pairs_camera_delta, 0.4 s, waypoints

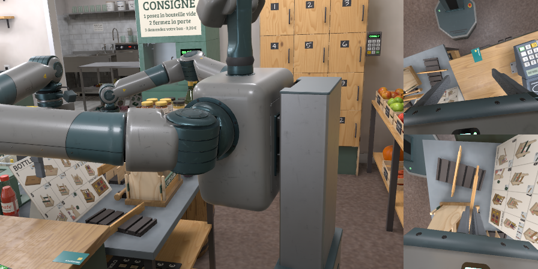R -337 95 1576, 5 96 27, -93 -6 36, 8. L -391 81 1106, 5 96 27, -42 27 -87, 128. Base. Camera 724, -5 -96 -28

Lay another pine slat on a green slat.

R: position x=+44 y=-36 z=+124 rotation rx=-0.1 ry=-6.1 rz=-1.6 grip=-8 | L: position x=+0 y=+0 z=+0 | base forward=+0 left=+0 turn_left=+0.0
